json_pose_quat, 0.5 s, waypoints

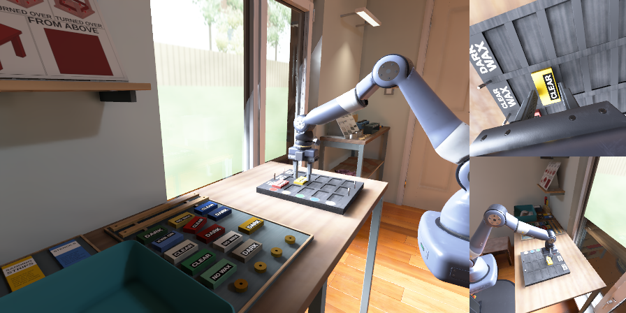R 579 -130 50, 0 1 -100, -99 13 0, 45. Base. Camera 313 886 395, 49 -84 -24, -87 -50 -1
{"arm": {"position": [0.579, -0.130, 0.050], "rotation": [0.002, -0.661, 0.750, 0.004], "gripper": 0.045}, "base": [0.000, 0.000, 0.000]}

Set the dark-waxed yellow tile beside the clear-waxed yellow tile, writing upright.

{"arm": {"position": [0.582, -0.036, 0.080], "rotation": [-0.001, -0.662, 0.749, 0.000], "gripper": 0.047}}
